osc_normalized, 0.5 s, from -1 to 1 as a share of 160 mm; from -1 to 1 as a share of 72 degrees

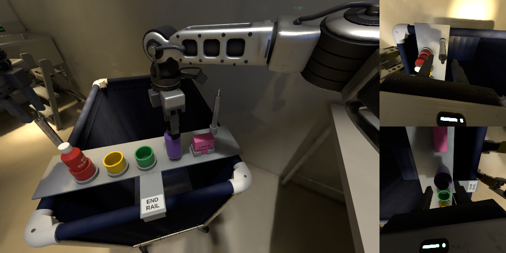R 458 54 197, 0 0 -100, -91 -41 -1, 52. L 451 423 243, 1 0 -100, 100 7 1, 44. Base. Head 0 42. Camera 124 0 486, 74 0 -67, 0 -100 0

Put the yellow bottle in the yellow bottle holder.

[0.000, 0.000, 0.074, 0.000, 0.000, 0.000, 0.05, -0.003, -0.001, 0.190, 0.000, 0.000, 0.000, 0.20, 0.000, 0.000, 0.000, 0.000, 0.000]
